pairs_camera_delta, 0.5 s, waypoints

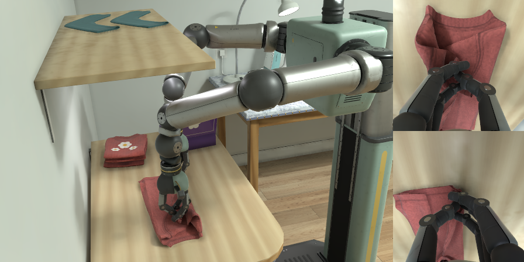R -70 144 1430, 4 91 42, 96 -15 23, 0, tips 0 -6 144, 23 -9 141, 0 9 148, -23 -5 142. L -64 249 1196, 6 91 41, -96 16 -22, 0, tips 0 1 142, 23 10 141, 0 -14 148, -23 10 141. Base. Camera 750, -5 -91 -41

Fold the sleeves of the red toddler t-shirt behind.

R: position x=+5 y=-9 z=-2 grip=+1 thumb thumb_x=+0 thumb_y=+18 thumb_z=-10 index index_x=+0 index_y=-1 index_z=+0 middle middle_x=+0 middle_y=-18 middle_z=-7 ring ring_x=+0 ring_y=-1 ring_z=+0 | L: position x=+14 y=-27 z=-7 thumb thumb_x=+0 thumb_y=-13 thumb_z=-9 index index_x=+0 index_y=+0 index_z=+0 middle middle_x=+0 middle_y=+18 middle_z=-8 ring ring_x=+0 ring_y=+1 ring_z=-1 | base forward=+0 left=+0 turn_left=+0.0
